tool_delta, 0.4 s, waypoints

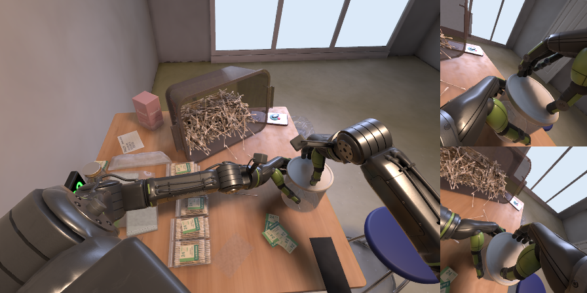R 237 472 396, 0 100 0, 5 0 100, 72, tips 15 3 124, 21 90 125, 4 90 125, -13 91 121, -28 92 108. L 228 543 402, 86 43 -28, -31 0 -95, 96, tips 16 18 119, 21 -105 124, 4 -100 125, -12 -98 121, -28 -98 106. Camera 602, 0 71 71, 100 0 0

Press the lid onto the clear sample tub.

R500499500500500500498t499502500i500501500m500500500r500500500l500500500 L500500500500500500495t500493503i500510503m500501500r500500500l500500500
